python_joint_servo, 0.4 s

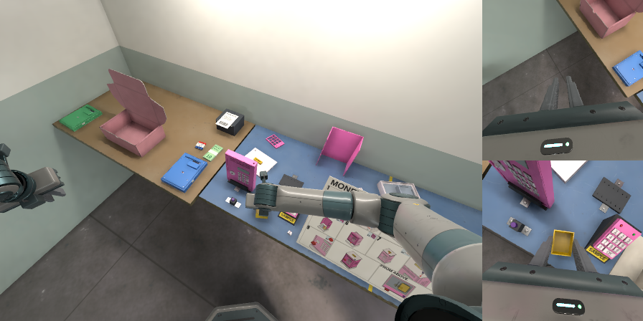R joints 39 30 -81 101 -156 80 87, 536 -137 39, 33 -8 -94, -22 -98 0, 49. L joints 46 80 -66 127 -138 74 85, 515 505 290, 43 25 -87, 51 -86 0, 20. Torso joints 917. Base. Camera 131 -6 856, 63 -7 -78, -10 -99 0
right.servo_j([0.689, 0.517, -1.416, 1.765, -2.730, 1.402, 1.524])
right.gripper.move(0.049)
left.servo_j([0.805, 1.397, -1.147, 2.213, -2.402, 1.298, 1.483])
left.gripper.move(0.020)
torso.move(0.917)
base.move(0.000, 0.000, 0.000)

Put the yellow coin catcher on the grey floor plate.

right.servo_j([0.710, 0.532, -1.399, 1.830, -2.704, 1.461, 1.527])
right.gripper.move(0.040)
